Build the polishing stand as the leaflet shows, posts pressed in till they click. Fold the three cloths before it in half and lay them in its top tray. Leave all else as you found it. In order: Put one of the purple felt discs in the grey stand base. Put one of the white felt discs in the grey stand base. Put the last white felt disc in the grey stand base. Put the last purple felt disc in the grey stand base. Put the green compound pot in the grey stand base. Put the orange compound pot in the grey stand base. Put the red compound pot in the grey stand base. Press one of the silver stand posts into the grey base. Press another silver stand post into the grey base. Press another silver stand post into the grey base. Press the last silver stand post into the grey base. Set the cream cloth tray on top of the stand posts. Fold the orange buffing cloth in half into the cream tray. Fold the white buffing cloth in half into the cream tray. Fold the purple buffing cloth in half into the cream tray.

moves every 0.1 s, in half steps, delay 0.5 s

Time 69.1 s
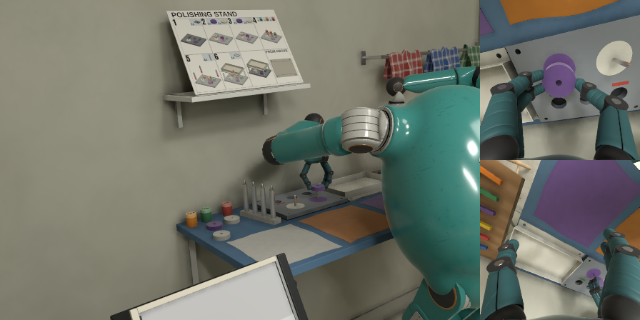C512 R639593682500600500459500409126t500425646i512574647m488574647e711530667 L560619674500600500405500468044t500531645i512469647m488471646e522572612

L500512500
L500512500
L500512500
L500512500
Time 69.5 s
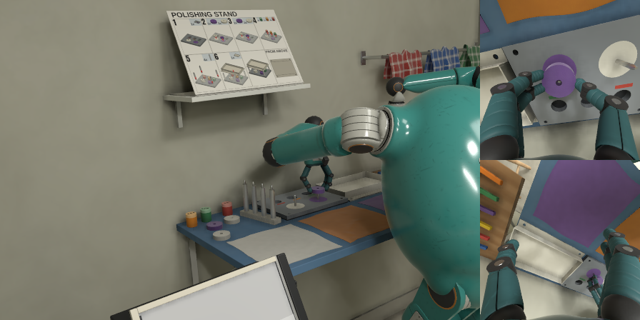C512 R639593682500600500459500409126t500425646i512574647m488574647e711530667 L560621674500600500405500468044t500531645i512469647m488471646e522573612

L502512499
L500510500
L500510500
L500512500
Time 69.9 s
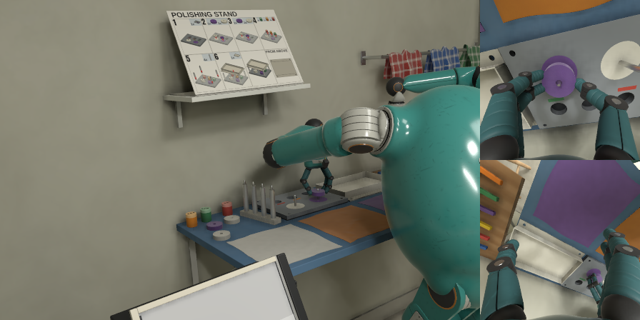C512 R639593682500600500459500409126t500425646i512574647m488574647e711530667 L560624674500600500405500468044t500531645i512469647m488471646e522574611

L500512500
L500510500
L500510500
L500510500
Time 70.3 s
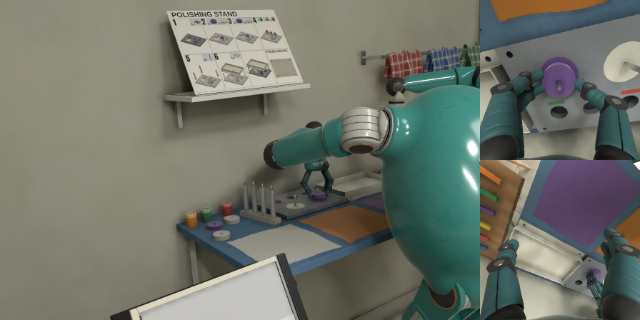C512 R639593682500600500459500409126t500425646i512574647m488574647e711530667 L560626674500600500405500468044t500531645i512469647m488471646e522575611

L500500500
hold
hold
hold
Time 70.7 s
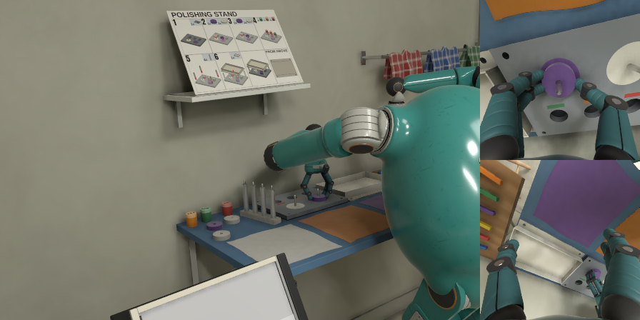C512 R639593682500600500459500409126t500425646i512574647m488574647e711530667 L560629674500600500405500468044t500531645i512469647m488471646e523576611

hold
hold
Lt500493499i500506499m500505499
Lt500497500i500502500m500502500
